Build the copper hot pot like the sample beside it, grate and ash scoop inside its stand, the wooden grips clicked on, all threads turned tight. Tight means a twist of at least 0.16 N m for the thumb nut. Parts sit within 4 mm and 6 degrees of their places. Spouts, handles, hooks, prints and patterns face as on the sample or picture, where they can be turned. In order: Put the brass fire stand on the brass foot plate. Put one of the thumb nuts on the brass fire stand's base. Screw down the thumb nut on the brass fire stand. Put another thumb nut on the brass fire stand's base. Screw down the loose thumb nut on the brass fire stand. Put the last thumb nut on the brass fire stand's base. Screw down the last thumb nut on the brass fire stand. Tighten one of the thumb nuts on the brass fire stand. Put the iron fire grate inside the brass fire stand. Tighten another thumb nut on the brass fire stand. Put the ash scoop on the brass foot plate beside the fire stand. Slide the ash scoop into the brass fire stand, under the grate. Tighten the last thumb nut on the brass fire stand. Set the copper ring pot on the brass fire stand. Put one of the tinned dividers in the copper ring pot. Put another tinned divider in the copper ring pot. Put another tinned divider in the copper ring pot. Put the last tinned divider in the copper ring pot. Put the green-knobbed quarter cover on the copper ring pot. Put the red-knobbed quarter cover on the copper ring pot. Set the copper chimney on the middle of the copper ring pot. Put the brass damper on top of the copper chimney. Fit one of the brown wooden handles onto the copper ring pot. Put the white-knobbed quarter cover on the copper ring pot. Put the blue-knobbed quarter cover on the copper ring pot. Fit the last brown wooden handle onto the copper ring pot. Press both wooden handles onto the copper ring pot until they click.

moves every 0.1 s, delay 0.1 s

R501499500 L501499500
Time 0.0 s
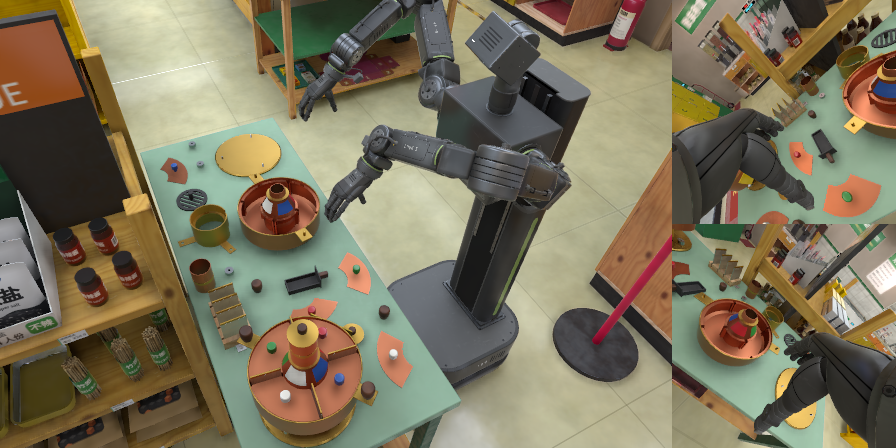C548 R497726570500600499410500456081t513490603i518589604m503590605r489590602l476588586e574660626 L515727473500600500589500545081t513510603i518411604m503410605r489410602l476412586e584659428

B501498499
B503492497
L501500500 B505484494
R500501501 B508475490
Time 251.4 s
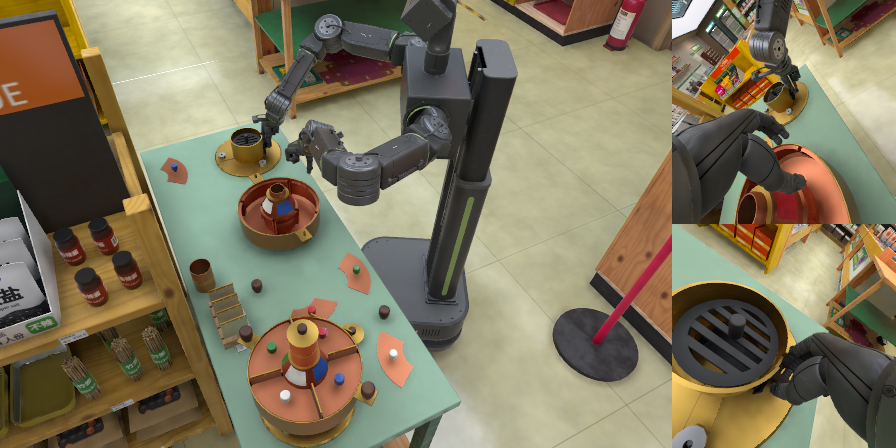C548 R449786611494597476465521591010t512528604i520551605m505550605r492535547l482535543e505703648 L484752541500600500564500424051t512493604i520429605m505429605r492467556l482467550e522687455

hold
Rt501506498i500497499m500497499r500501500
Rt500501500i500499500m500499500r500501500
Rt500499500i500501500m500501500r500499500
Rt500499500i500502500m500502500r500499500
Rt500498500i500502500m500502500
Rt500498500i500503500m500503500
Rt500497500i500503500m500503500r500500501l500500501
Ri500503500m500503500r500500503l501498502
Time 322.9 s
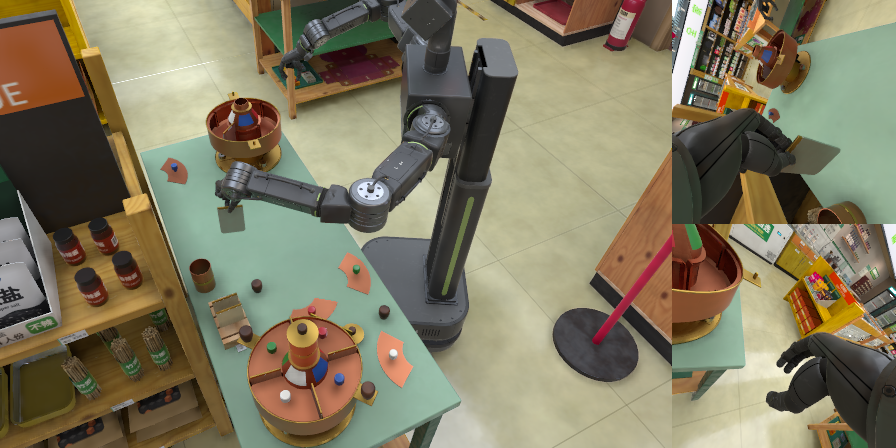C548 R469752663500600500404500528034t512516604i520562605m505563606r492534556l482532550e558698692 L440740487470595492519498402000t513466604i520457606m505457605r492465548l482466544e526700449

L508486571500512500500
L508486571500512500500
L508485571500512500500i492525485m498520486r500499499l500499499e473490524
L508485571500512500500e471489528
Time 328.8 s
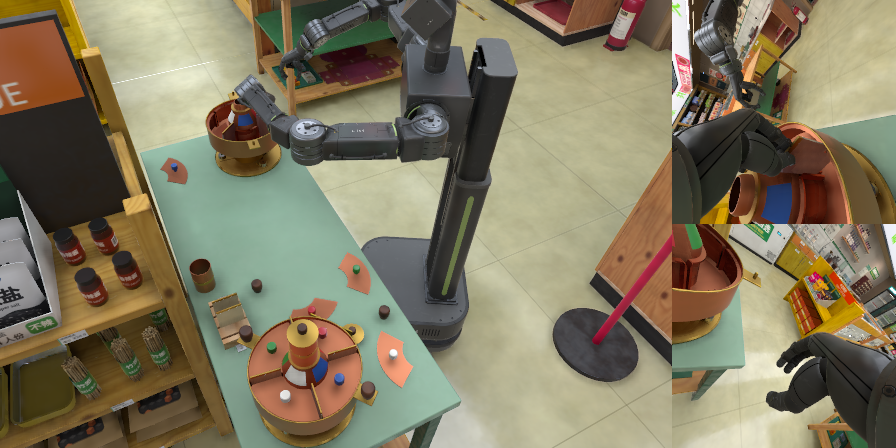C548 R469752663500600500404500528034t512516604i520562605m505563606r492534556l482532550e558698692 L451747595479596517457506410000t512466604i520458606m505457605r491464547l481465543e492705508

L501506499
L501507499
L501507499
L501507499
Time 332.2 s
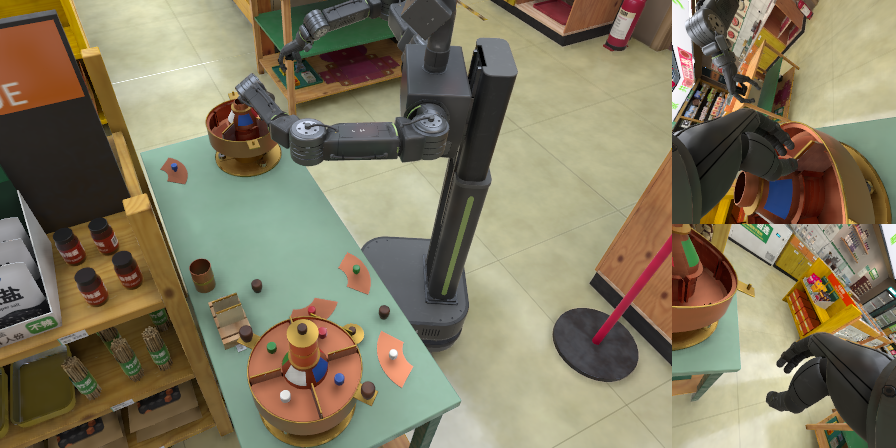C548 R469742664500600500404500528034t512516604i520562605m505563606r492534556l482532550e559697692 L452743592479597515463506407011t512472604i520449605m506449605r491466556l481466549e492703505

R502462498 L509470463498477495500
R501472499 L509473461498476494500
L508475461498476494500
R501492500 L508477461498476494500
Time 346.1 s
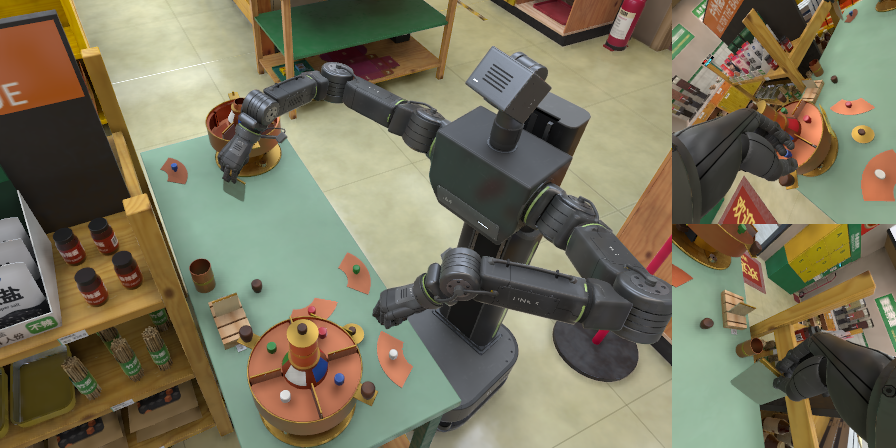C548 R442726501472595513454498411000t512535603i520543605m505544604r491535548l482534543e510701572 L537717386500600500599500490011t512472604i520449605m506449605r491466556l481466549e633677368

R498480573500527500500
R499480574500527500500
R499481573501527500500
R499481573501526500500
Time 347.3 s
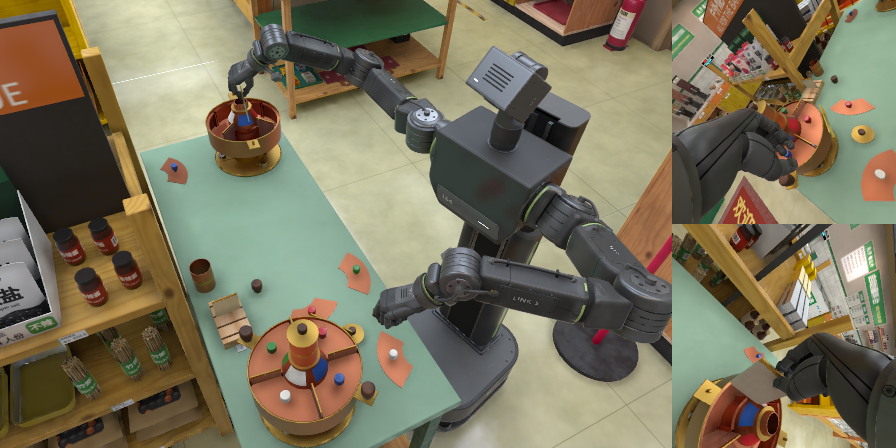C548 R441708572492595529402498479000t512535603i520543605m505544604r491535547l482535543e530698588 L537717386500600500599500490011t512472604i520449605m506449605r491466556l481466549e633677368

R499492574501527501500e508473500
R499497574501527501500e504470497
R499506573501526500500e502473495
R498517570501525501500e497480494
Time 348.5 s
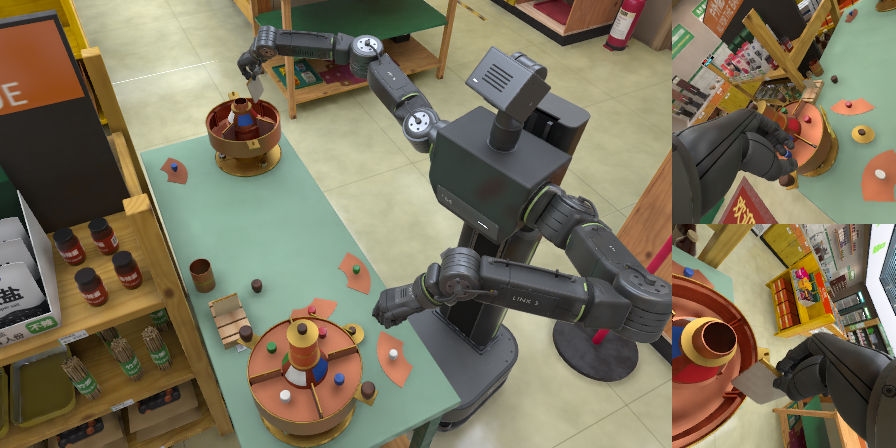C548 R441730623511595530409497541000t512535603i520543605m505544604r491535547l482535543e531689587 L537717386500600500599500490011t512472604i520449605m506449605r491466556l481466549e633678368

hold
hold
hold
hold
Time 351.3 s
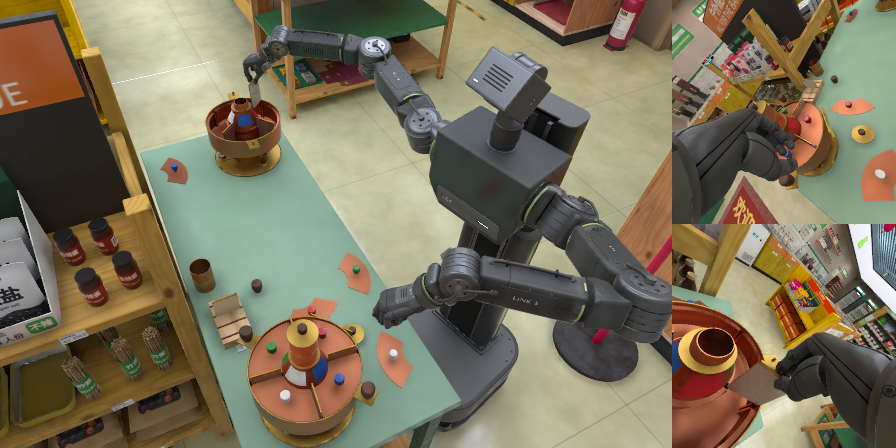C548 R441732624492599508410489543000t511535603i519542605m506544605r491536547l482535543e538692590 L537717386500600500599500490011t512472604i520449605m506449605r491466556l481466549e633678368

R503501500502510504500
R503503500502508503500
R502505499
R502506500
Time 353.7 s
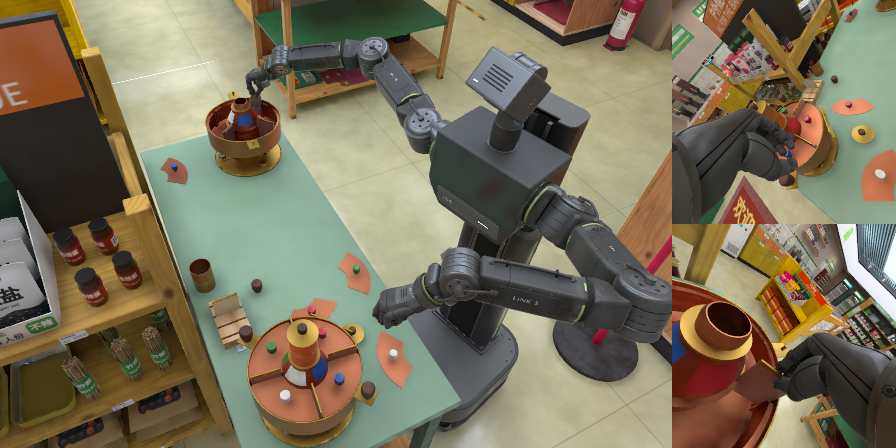C548 R441745624490599511415485551000t511535603i519543605m505544605r491536547l482535543e538692591 L537717386500600500599500490011t512472604i520449605m506449605r491466556l481466549e633678368

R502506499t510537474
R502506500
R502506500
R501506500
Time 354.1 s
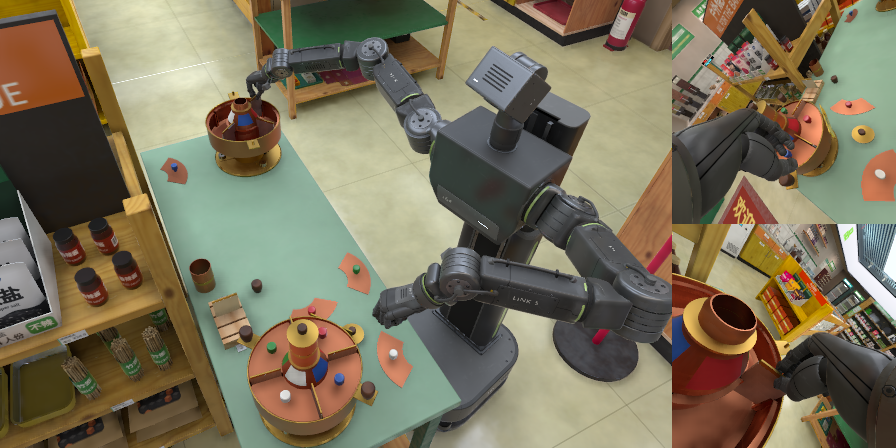C548 R441748624490599511415485551000t512535603i519543605m505544605r491536547l482535543e537693591 L537717386500600500599500490011t512472604i520449605m506449605r491466556l481466549e633678368

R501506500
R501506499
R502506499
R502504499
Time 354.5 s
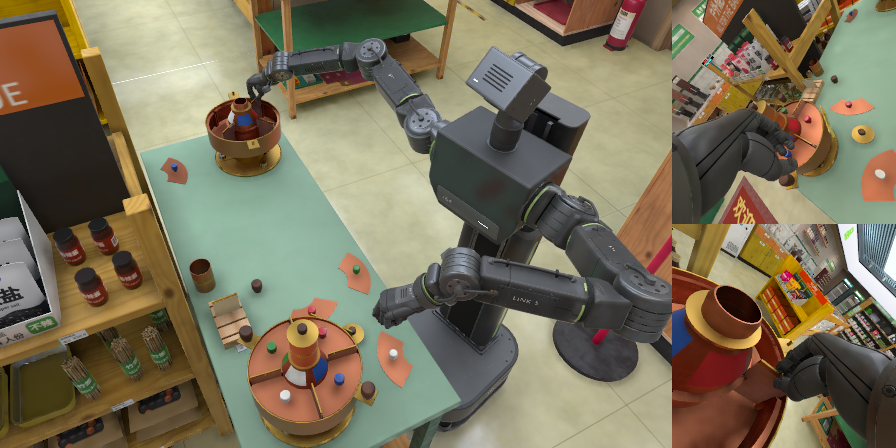C548 R441750625490599511415485551000t512535603i519543605m505544605r491536547l482535543e537693590 L537717386500600500599500490011t512472604i520449605m506449605r491466556l481466549e633678368

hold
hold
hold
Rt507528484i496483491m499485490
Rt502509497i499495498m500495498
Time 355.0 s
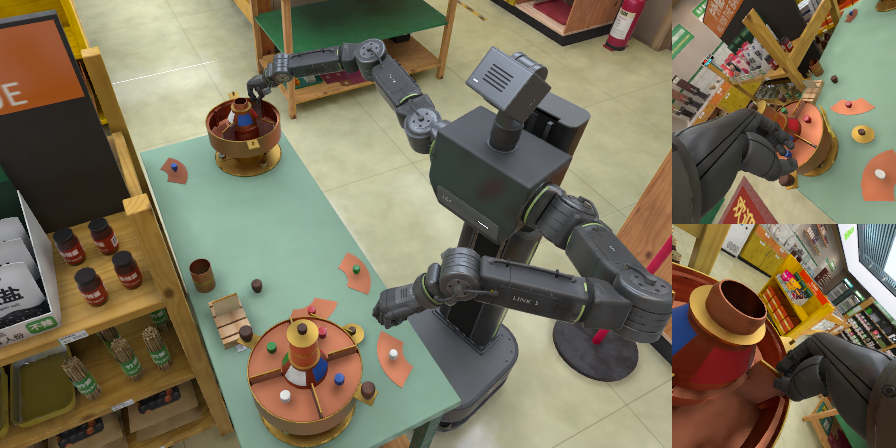C548 R441752624490599511415485551000t512535603i519543605m505544605r491536547l482535543e537694590 L537717386500600500599500490011t512472604i520449605m506449605r491466556l481466549e633678368

Rt500499500i500501500m500501500
Rt500499500i500501500
Rt500499500i500502500m500502500
Rt500499500i500502500m500502500
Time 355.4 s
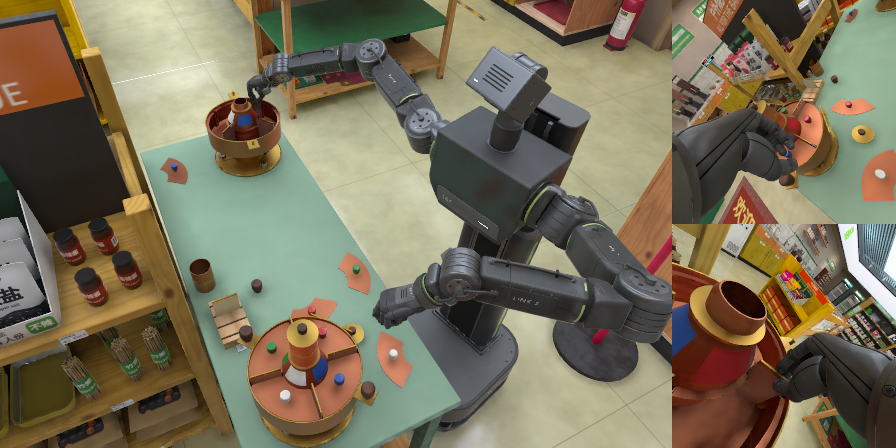C548 R441752624490599511415485551001t511532604i520545605m505546605r491536547l482535543e537694590 L537717386500600500599500490011t512472604i520449605m506449605r491466556l481466549e633678368

R501499500t500497499i500503499m500504499
hold
Rt501498500i500503500m500502500r500500501l500500501
Rt501498501i500503501m500501501r500500503l500498504
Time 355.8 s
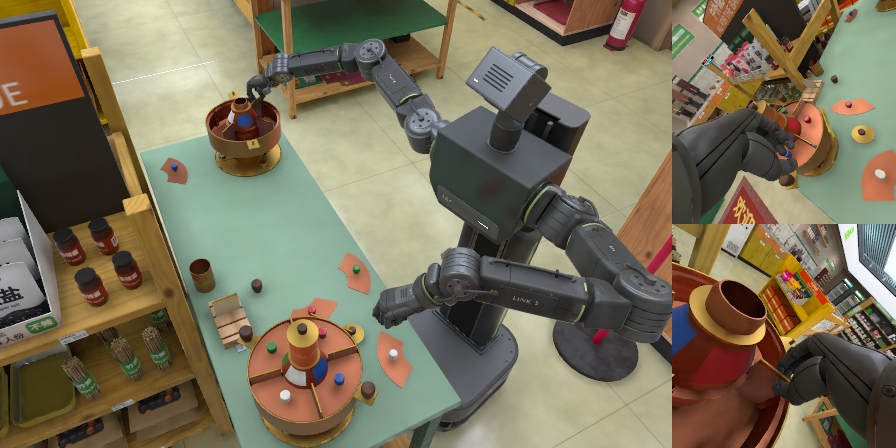C548 R441752624490599511415485551006t511530603i520547604m505550604r491536547l482535543e537694590 L537717386500600500599500490011t512472604i520449605m506449605r491466556l481466549e633678368

Rr500499504l500499503
Rr500497504l501499504
Rr500498504l501499503
Rr500499504
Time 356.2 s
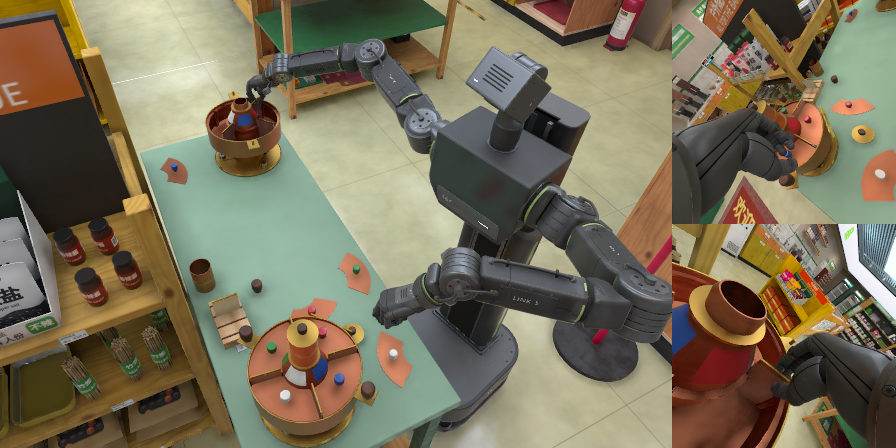C548 R441752624490599511415485551010t512528604i520550605m505551605r492535551l482534547e537694590 L537717386500600500599500490011t512472604i520449605m506449605r491466556l481466549e633678368

Rr500500502
Ri500501500r500500502l500500501
Rt501499501i500502500m500501500l500500501
R501494500
R502487500
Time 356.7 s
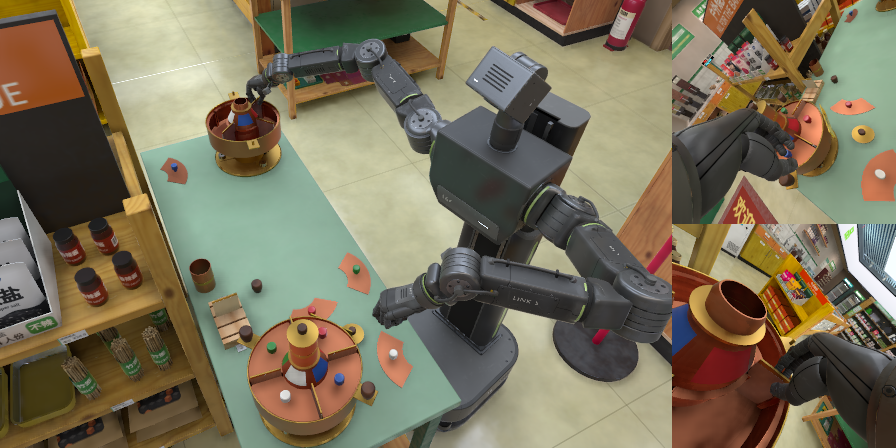C548 R441752624490599511415485551011t512527604i520551605m505551605r492533556l482533550e537694590 L537717386500600500599500490011t512472604i520449605m506449605r491466556l481466549e633678368

R506478494500498500500
R513470485500494500500
R523470472501489500500
R533476458501483499500
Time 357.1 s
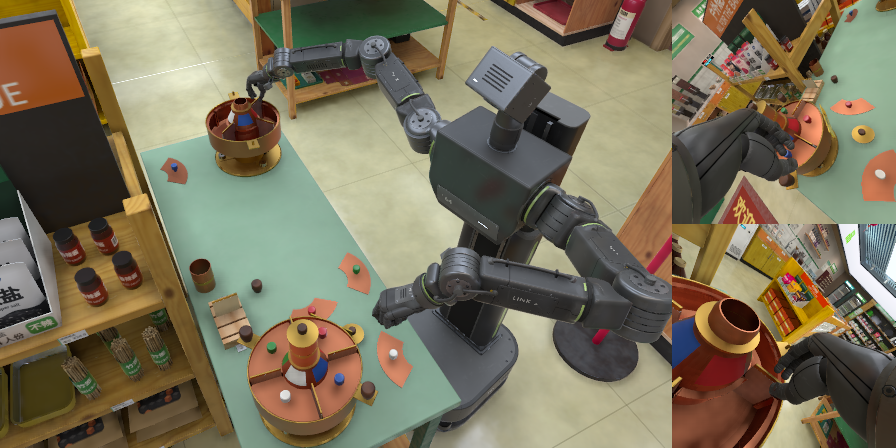C548 R443745622490599511414485548012t513527605i520552605m505552605r492534556l482533550e539692591 L537717386500600500599500490011t512472604i520449605m506449605r491466556l481466549e633678368

R540485446501479498500
R542493439501477497500
R542499436501476497500
R540502435502475498500e536491503
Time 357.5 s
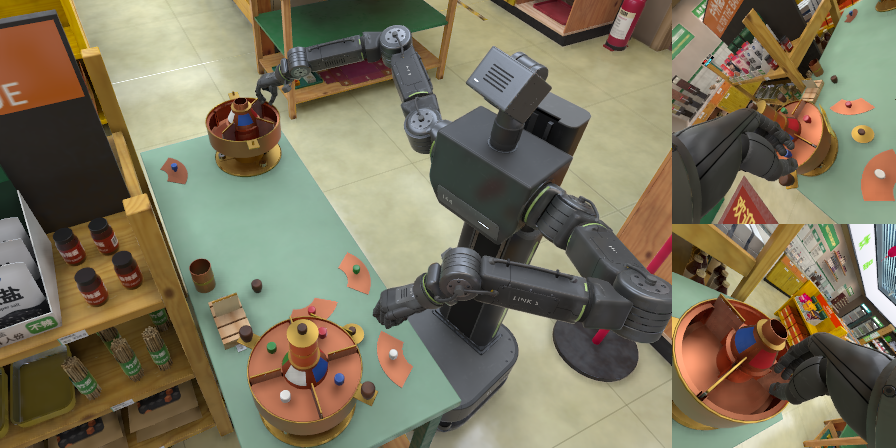C548 R456740603489599511404486525012t513527605i520552605m505552605r492534556l482533550e556684594 L537717386500600500599500490011t512472604i520449605m506449605r491466556l481466549e633678368

R538504434502474498500e531495502
R535505433502474498500e525496501
R533507433501474498500e518497500
R530508433502474498500e511498500
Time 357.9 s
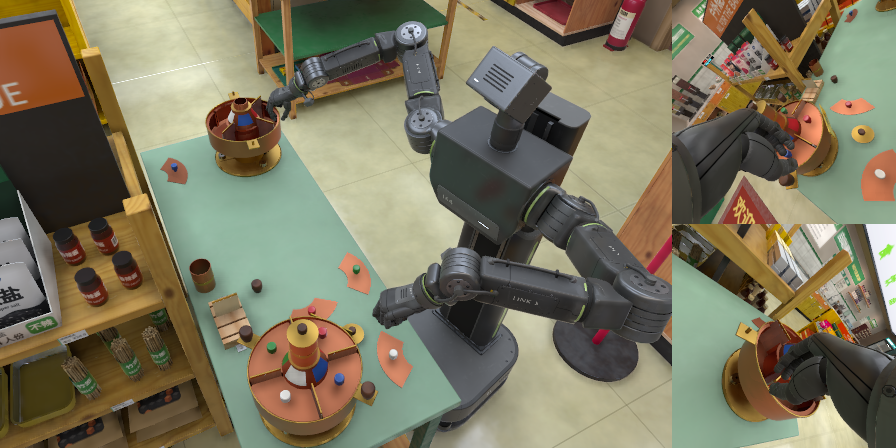C548 R466742582488599511401488497012t513527605i520552605m505552605r492534556l482533550e565682594 L537717386500600500599500490011t512472604i520449605m506449605r491466556l481466549e633678368

R527509433502473498500e505499500
R524509432502473498500
R521509432502474499500
R518508433502474499500
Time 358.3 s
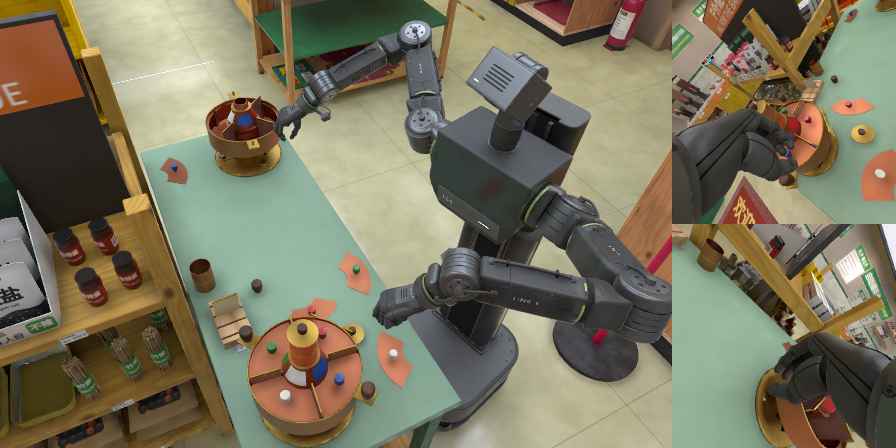C548 R473744563487599510405490472012t513527605i520552605m505552605r492534556l482533550e567682594 L537717386500600500599500490011t512472604i520449605m506449605r491466556l481466549e633677368

R515508433502474500500
R512508433502474500500
R509509433502474500500e463510498
R506508433502474500500e456514495
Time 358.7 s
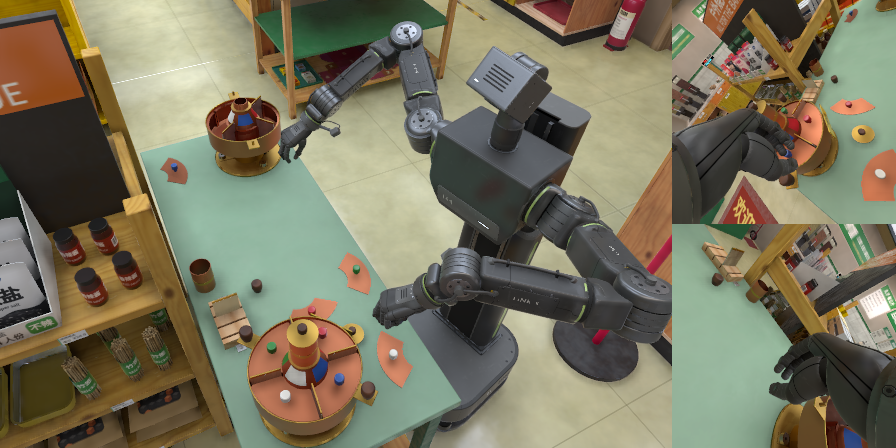C548 R477747541484598509416492446012t513527605i520552605m505552605r492534556l482533550e560682594 L537717386500600500599500490011t512472604i520449605m506449605r491466556l481466549e633677368

R503509434502474500500e450517492
R500508434502474501500e447519489
R497508434502474501500
R494508434502474502500
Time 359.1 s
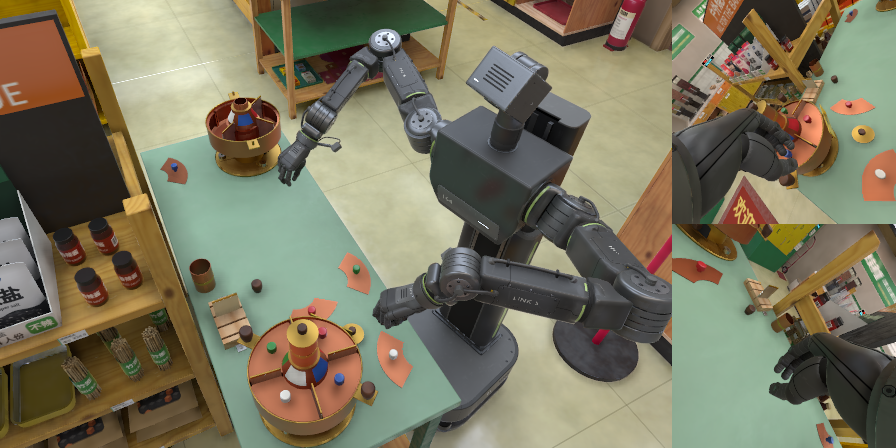C548 R476750517481598507438494422012t513527605i520552605m505552605r492534556l482533550e540689591 L537717386500600500599500490011t512472604i520449605m506449605r491466556l481466549e633677368

R490508434502475502500
R488508434502475502500
R485508434502475502500
R483507435502474502500
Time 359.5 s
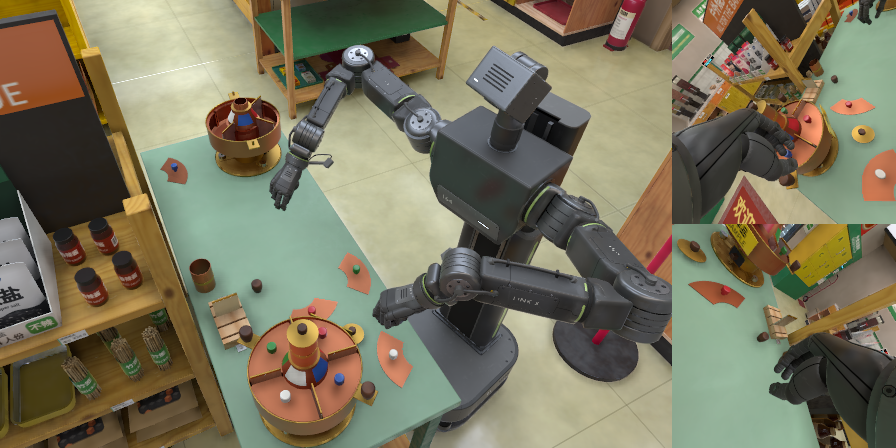C548 R473753498478598505459495409012t513527605i520552605m505552605r492534556l482533550e526696585 L537717386500600500599500490011t512472604i520449605m506449605r491466556l481466549e633677368

R480507435501474503500
R477507435501474503500
R473508434501475503500
R470508434501475503500
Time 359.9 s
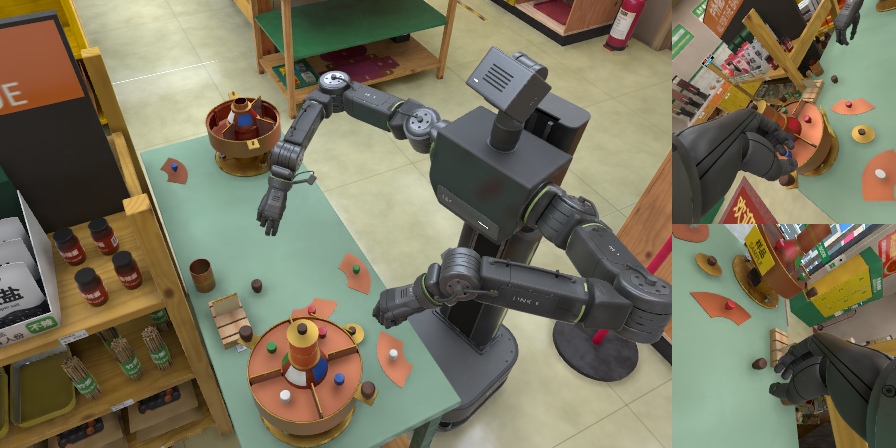C548 R465756477476597500487497401012t513527605i520552605m505552605r492534556l482533550e509707571 L537717386500600500599500490011t512472604i520449605m506449605r491466556l481466549e633677368

R467509435501475503500e467528430
R465509437501475504500e472523425
R463509439500476504500e477517421
R463510441500477504500
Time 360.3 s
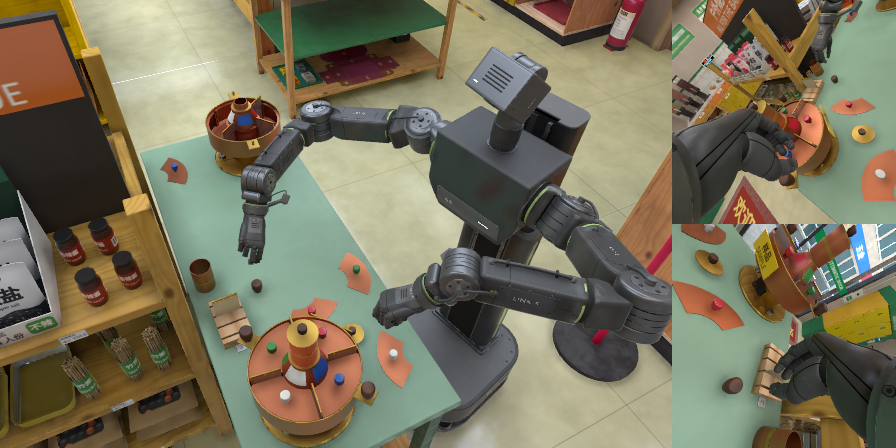C548 R454759456474596494515498401012t513527605i520552605m505552605r492534556l482533550e497717549 L537717386500600500599500490011t512472604i520449605m506449605r491466556l481466549e633677368

R465511447500480503500
R469511455500483503500
R476510467500487503500
R483509478500491503500
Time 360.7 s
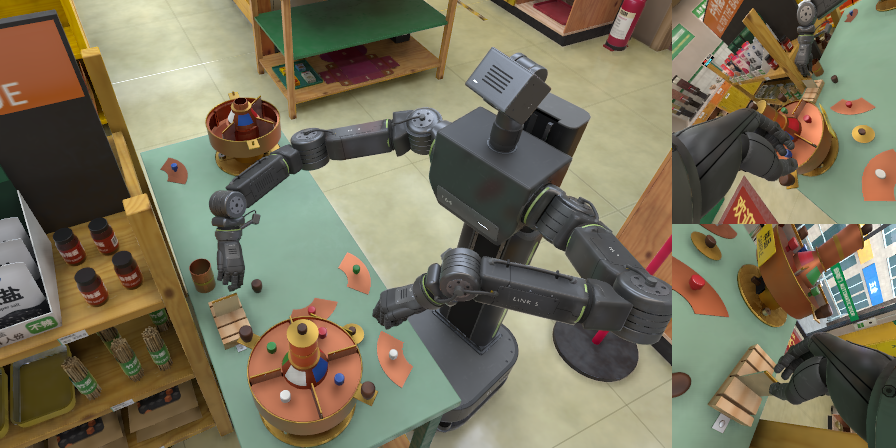C548 R442763439474596489537499407012t513527605i520552605m505552605r492534556l482533550e492721523 L537717386500600500599500490011t512472604i520449605m506449605r491466556l481466549e633677368

R490507488500495502500
hold
hold
hold
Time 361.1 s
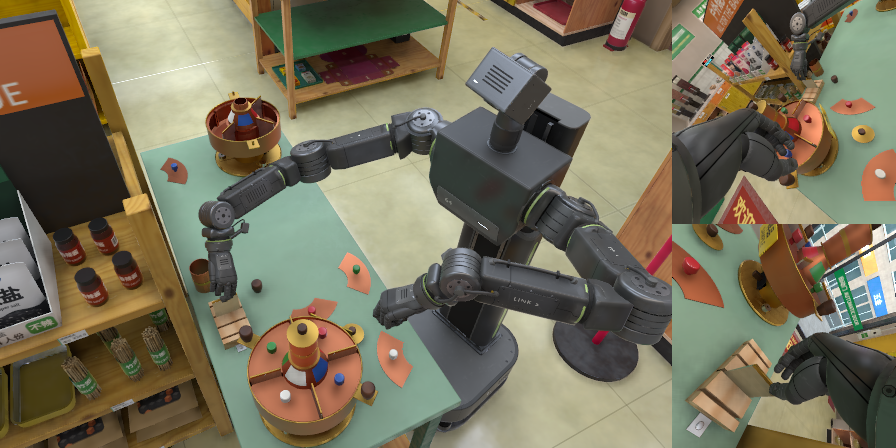C548 R439765435473595487543500410012t513527605i520552605m505552605r492534556l482533550e493721510 L537717386500600500599500490011t512472604i520449605m506449605r491466556l481466549e633677368

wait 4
R501500502
hold
hold
hold
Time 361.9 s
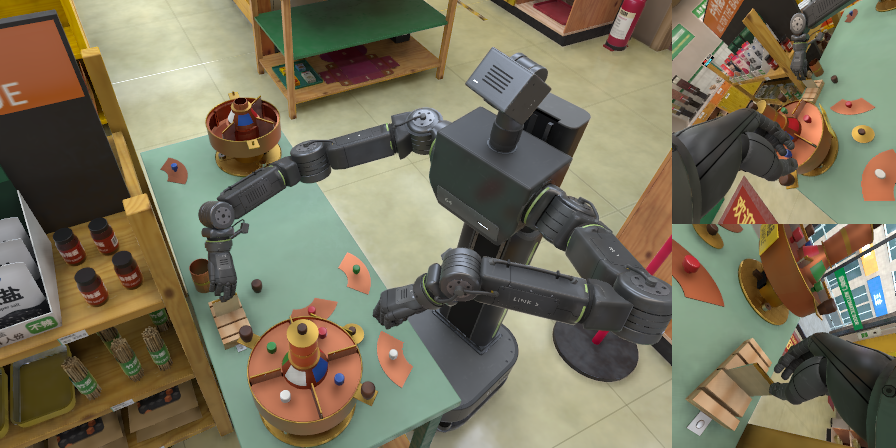C548 R438765435473595487543500410012t513527605i520552605m505552605r492534556l482533550e493721510 L537717386500600500599500490011t512472604i520449605m506449605r491466556l481466549e633677368

hold
R501502501
R501506500
R502512500499500501500
R502515499
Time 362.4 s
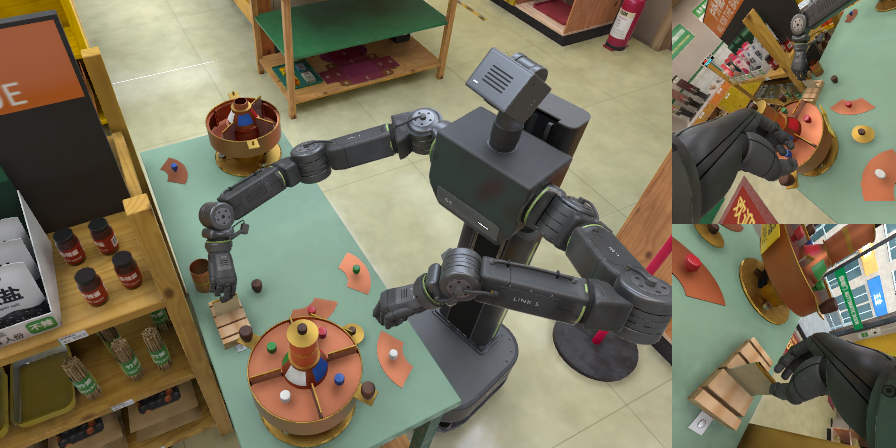C548 R438766435473595487543500410012t513527605i520552605m505552605r492534556l482533550e493721510 L537717386500600500599500490011t512472604i520449605m506449605r491466556l481466549e633677368

R502514500
R501511500
hold
hold
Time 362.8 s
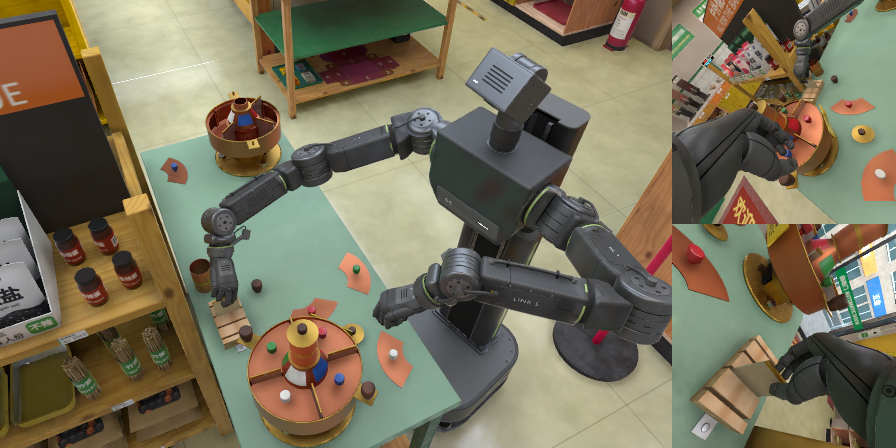C548 R438771435472595486543499410012t513527605i520552605m505552605r492534556l482533550e494724509 L537717386500600500599500490011t512472604i520449605m506449605r491466556l481466549e633677368

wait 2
Rt500507500i500495500m500495500
hold
Rt500507500i500494500m500495500
Rt500506499i500494500m500495500
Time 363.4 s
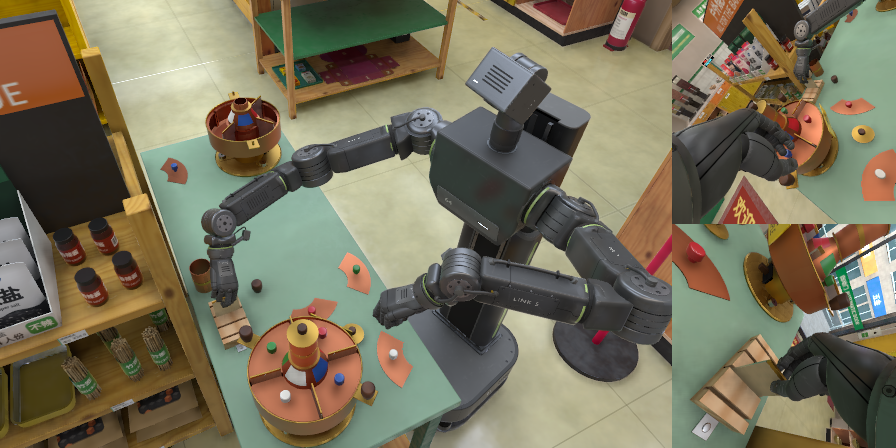C548 R438772435472595486543500410004t513531605i520549606m505548605r492534556l482533550e494724509 L537717386500600500599500490011t512472604i520449605m506449605r491466556l481466549e633677368

Rt500502500i500494500m500497500
Rt502519492i498492496m499492495r500500499l500500499
Rt505535479i496485491m499486490r500500497l500500498
Rt508544467i495480487m499481486l501500498
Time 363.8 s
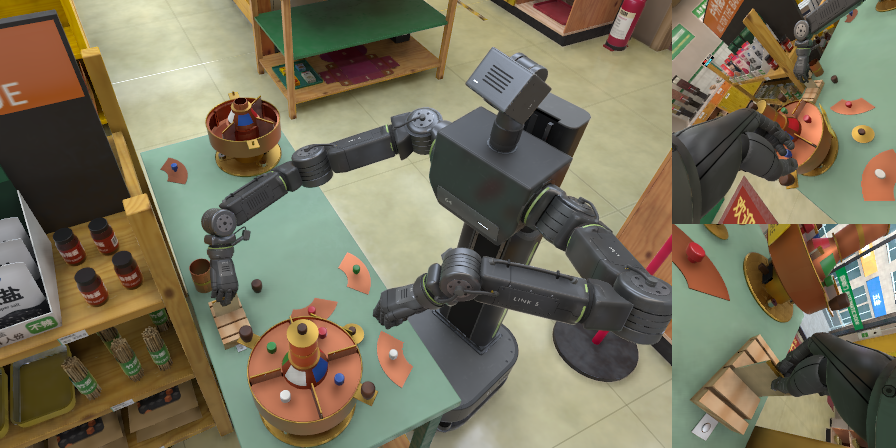C548 R438772435472595486543500410000t513534605i520545606m505545605r492534555l482533549e494724509 L537717386500600500599500490011t512472604i520449605m506449605r491466556l481466549e633677368

Rt507541469i495478487m499480486r500500497l501501498
Rm499479486l501501498
Ri495477487r500500498l500500498
Rr500500498l500500498
R502496501
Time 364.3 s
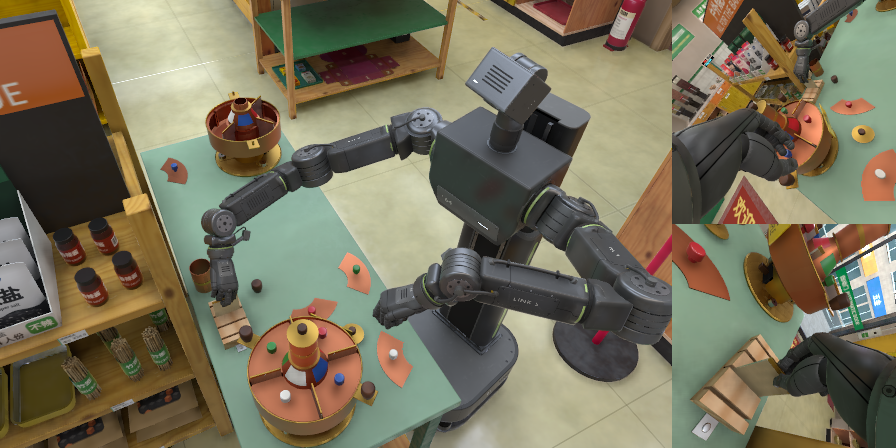C548 R438772435472595486543500410000t513537604i519546605m505546605r492533551l482533546e494724509 L537717386500600500599500490011t512472604i520449605m506449605r491466556l481466549e633677368

R502490501r500500498l500500498
R503480501
R506468502501502500500
R516461505502505498500r500501499l500501499e494485521
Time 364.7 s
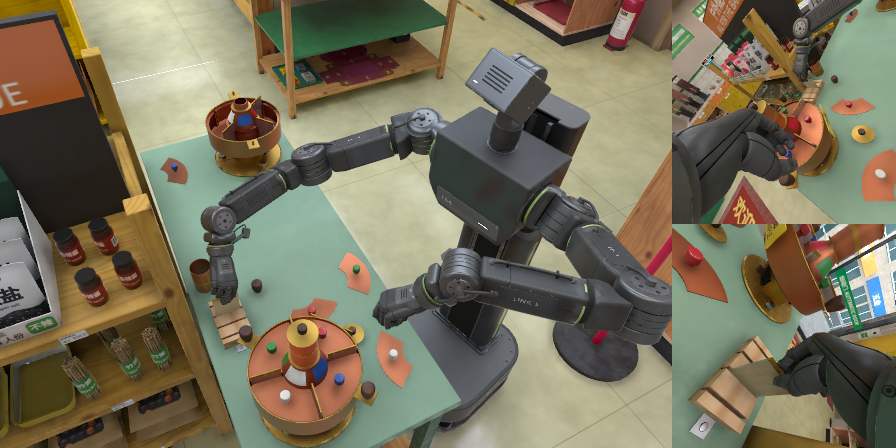C548 R439768435472595486543499410000t513537604i520546605m505546605r492533549l482533544e494723510 L537717386500600500599500490011t512472604i520449605m506449605r491466556l481466549e633677368

R532461510503510495500e493485536
R546466515503515491500e495486547
R556474518503518489500e498490549
R561479519503519488500t507539470r500501499l500501499
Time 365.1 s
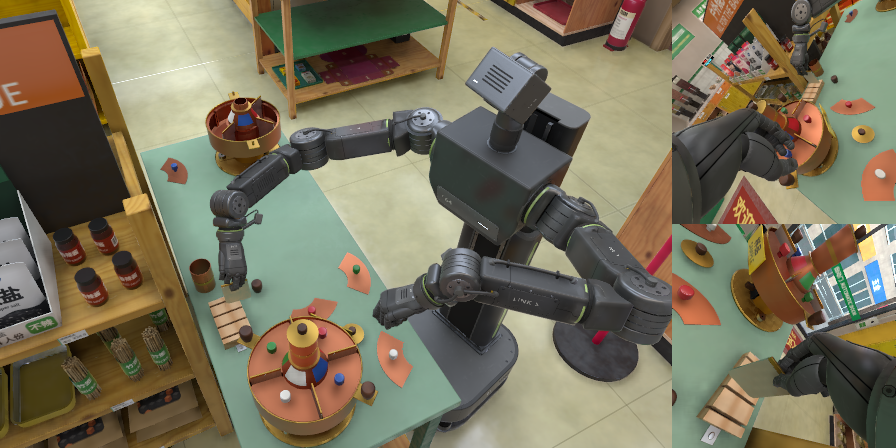C548 R448757437476597492532500405000t513537604i520546605m505546605r492534548l482534543e492719520 L537717386500600500599500490011t512472604i520449605m506449605r491466556l481466549e633677368

R562484519503519488500
R561487519502519487500
R558489518502519488500
R552493517501517489500
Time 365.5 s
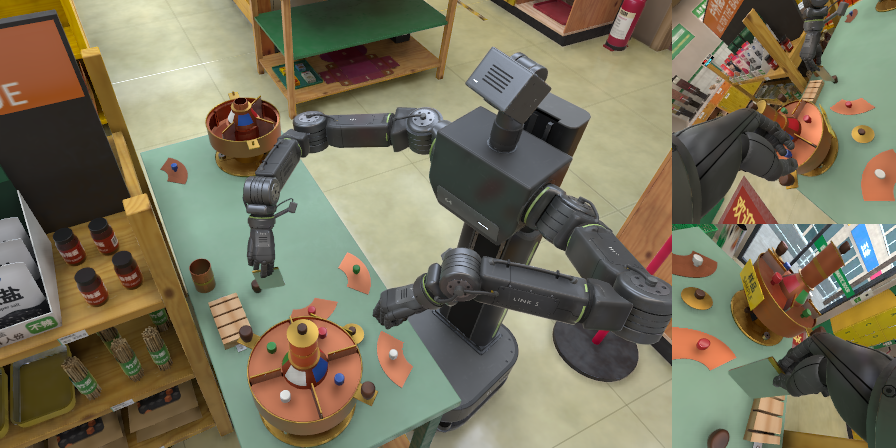C548 R468752443487599498512500401000t513537604i520546605m505546605r492535547l482535542e493716535 L537717386500600500599500490011t512472604i520449605m506449605r491466556l481466549e633677368

R545496514501514490500
R535501511500511492500
R525504508500508494500
R515505505
